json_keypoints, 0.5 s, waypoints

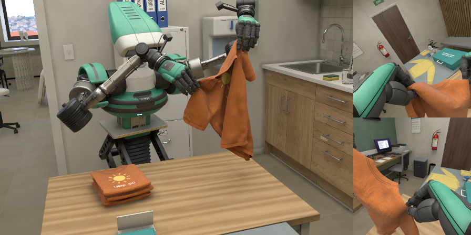R 506 19 379, 17 63 -76, 98 -8 16, 0, tips 15 41 124, 22 51 126, 4 44 124, -13 47 122, -27 49 109. L 546 190 505, 18 -33 -93, -84 44 -32, 0, tips 14 -40 124, 21 -50 126, 3 -47 125, -12 -47 122, -28 -49 110. Base. Camera 1564 -676 641, -83 48 -28, 51 86 -4
{"right": {"points": [486.1, -57.0, 470.1, 496.4, 19.7, 377.8, 516.1, 18.2, 381.0], "thumb": [15.0, 40.7, 124.4], "index": [22.3, 50.7, 125.8], "middle": [3.6, 44.3, 124.1], "ring": [-12.9, 47.2, 122.1], "little": [-27.1, 49.1, 109.4]}, "left": {"points": [524.9, 229.1, 615.8, 538.1, 194.0, 501.4, 554.8, 185.1, 507.8], "thumb": [13.7, -39.6, 124.5], "index": [21.1, -50.0, 125.5], "middle": [2.9, -47.2, 125.2], "ring": [-12.4, -47.0, 121.9], "little": [-27.8, -48.6, 109.5]}, "base": [0.0, 0.0, 0.000]}

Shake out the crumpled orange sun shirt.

{"right": {"points": [481.9, -63.8, 527.9, 497.6, -9.9, 421.4, 517.1, -11.1, 425.5], "thumb": [20.0, 74.5, 106.6], "index": [18.4, 29.7, 115.8], "middle": [4.9, 37.8, 120.1], "ring": [-12.9, 47.6, 122.0], "little": [-27.5, 49.9, 109.4]}, "left": {"points": [515.5, 223.2, 604.9, 531.9, 193.6, 489.3, 550.1, 187.5, 495.2], "thumb": [19.5, -74.2, 106.4], "index": [18.9, -29.0, 115.7], "middle": [4.8, -37.1, 120.2], "ring": [-12.4, -47.7, 121.9], "little": [-27.8, -49.5, 109.5]}}
